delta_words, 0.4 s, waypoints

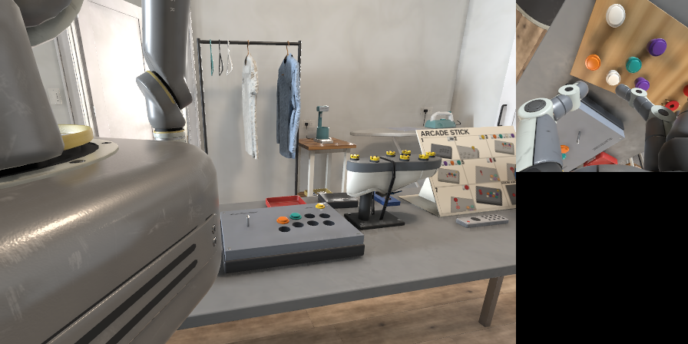R -175 259 517, 0 100 0, -77 0 64, 41, tips 0 -33 176, 30 124 157, 0 31 178, -30 124 157. Base. Camera 377, 0 27 96, 100 2 0

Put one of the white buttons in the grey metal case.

R left 80 down 37 near 70 ccw 3 open 1t500499500i500500501m500500500r500500500
